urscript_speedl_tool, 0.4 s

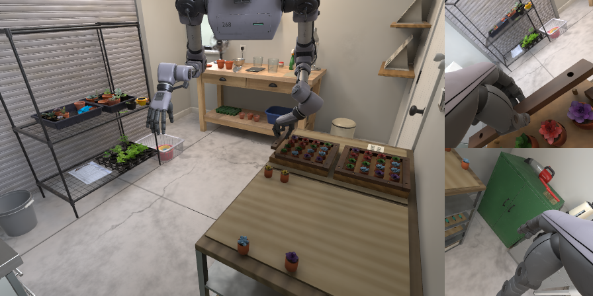R -241 408 986, 0 100 0, -21 0 -98, 96, tips 15 -12 123, 26 105 124, 5 106 125, -16 106 122, -40 102 103. L 279 532 1128, -6 100 4, 85 7 -53, 18, tips 16 -30 124, 22 -64 126, 5 -64 125, -12 -43 56, -28 -40 51. Base. Camera 622, -1 46 89, 100 2 0

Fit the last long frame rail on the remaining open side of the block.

speedl(in_tool([0.000, 0.000, 0.000, 0.00, 0.00, 0.00]), a=5) # right
rq_move(0) # right
set_thumb([0.000, 0.000, 0.000]) # right
set_index([0.000, 0.000, 0.000]) # right
set_middle([0.000, 0.000, 0.000]) # right
set_ring([0.000, 0.000, 0.000]) # right
set_little([0.000, 0.000, 0.000]) # right
speedl(in_tool([-0.015, 0.006, 0.043, 0.00, 0.02, 0.04]), a=5) # left
rq_move(246) # left
set_thumb([0.001, -0.005, 0.000]) # left
set_index([0.000, 0.000, 0.000]) # left
set_middle([0.000, 0.000, 0.000]) # left
set_ring([0.000, 0.000, 0.000]) # left
set_little([0.000, 0.000, 0.000]) # left
set_base([0.000, 0.000, 0.000])
